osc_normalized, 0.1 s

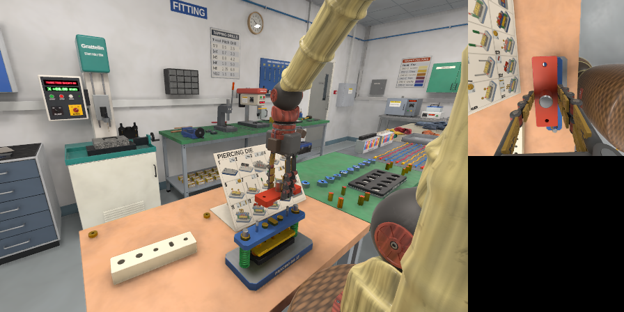R 406 -77 209, 1 0 -100, -99 -15 -1, 51. Base. Camera -44 337 496, 83 -47 -29, -49 -87 1

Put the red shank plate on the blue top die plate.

[-0.061, 0.083, -0.015, 0.000, 0.000, 0.000, 0.38, 0.000, 0.000, 0.000]
